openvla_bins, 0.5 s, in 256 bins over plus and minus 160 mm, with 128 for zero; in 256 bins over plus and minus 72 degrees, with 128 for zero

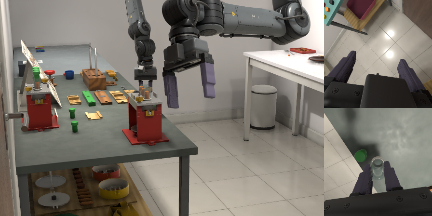R -70 -54 2099, 0 96 27, -100 1 -2, 28. L 63 -23 1064, 9 97 -21, -72 21 66, 94. Base. Camera 593, 0 -96 -27

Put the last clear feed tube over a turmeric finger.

126 93 35 128 128 128 61 128 128 128 128 128 128 255 128 128 128
